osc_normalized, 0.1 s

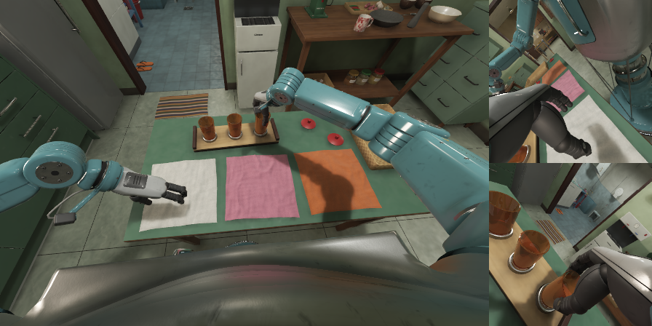R 610 -118 885, 1 0 -100, 97 25 1, 50, tips 15 12 124, 22 76 126, 4 79 125. L 298 200 903, 1 0 -100, 0 100 0, 75, tips 15 -1 124, 21 -91 125, 4 -92 125. Base. Camera 135 -7 1346, 51 -5 -86, -10 -100 0

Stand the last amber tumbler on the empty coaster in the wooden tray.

[0.001, -0.002, -0.015, 0.000, 0.000, 0.000, 0.27, 0.000, 0.000, 0.000, 0.000, 0.000, 0.000, 0.000, 0.000, 0.000, 0.000, 0.000, 0.000, 0.000, 0.000, 0.000, -0.57, 0.000, 0.000, 0.000, 0.000, 0.000, 0.000, 0.000, 0.000, 0.000, 0.000, 0.000, 0.000]
